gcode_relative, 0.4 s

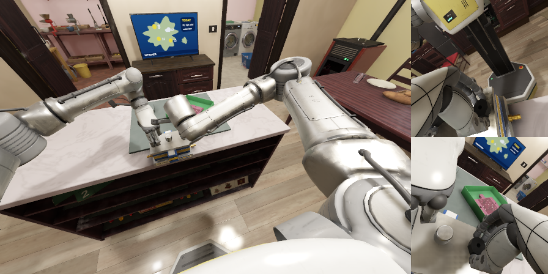R 592 -75 117, 1 0 -100, 97 -25 1, 31, tips 15 27 133, 26 74 135, 6 73 135, -11 46 61. L 596 62 117, 0 -1 -100, 94 33 0, 31, tips 15 -27 134, 27 -75 136, 7 -74 135, -11 -47 60. Base. Head -19 46. Camera 133 -26 561, 66 -22 -72, -32 -95 0

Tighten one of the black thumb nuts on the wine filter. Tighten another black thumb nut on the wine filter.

T1 G91 G1 X0.5 Y-0.6 Z-1.1 A-0.2 B0.3 C40.8 S44.0
T1 M100 (thumb) -0.8 -5.6 0.6
T1 M100 (index) 0.7 4.8 0.7
T1 M100 (middle) 0.8 5.7 0.7
T1 M100 (ring) 0.0 -1.8 8.4
T2 G91 G1 X0.1 Y-0.1 Z-0.2 A0.1 B0.4 C40.2 S42.9
T2 M100 (thumb) -1.0 4.2 0.0
T2 M100 (index) -1.8 -4.7 -0.3
T2 M100 (middle) 0.1 -6.4 -0.2
T2 M100 (ring) 0.0 2.3 8.4
